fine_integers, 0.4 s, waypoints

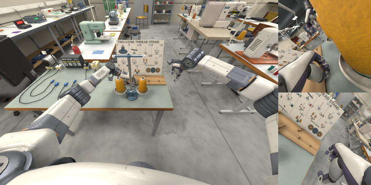R 681 -152 141, 0 0 -100, 99 15 0, 41, tips 15 8 117, 15 86 118, 6 44 74, -9 41 66, -22 39 59. L 683 156 19, 4 -29 -95, -14 94 -30, 8, tips 15 -34 124, 24 -57 126, 6 -57 125, -10 -40 64, -21 -39 58. Camera 128 12 557, 66 10 -74, 15 -99 0
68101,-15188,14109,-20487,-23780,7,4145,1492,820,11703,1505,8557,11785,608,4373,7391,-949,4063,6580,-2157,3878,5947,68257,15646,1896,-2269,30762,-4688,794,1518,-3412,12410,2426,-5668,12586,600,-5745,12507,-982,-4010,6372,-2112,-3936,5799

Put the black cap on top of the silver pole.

68125,-15187,14101,-20486,-23778,9,4185,1499,809,11703,1503,8539,11783,611,4382,7314,-950,4066,6589,-2143,3873,5949,68221,15629,4652,-2274,30764,-4690,0,1623,-4571,12054,2214,-4907,12295,591,-5262,12257,-975,-4001,5918,-2092,-3938,5449
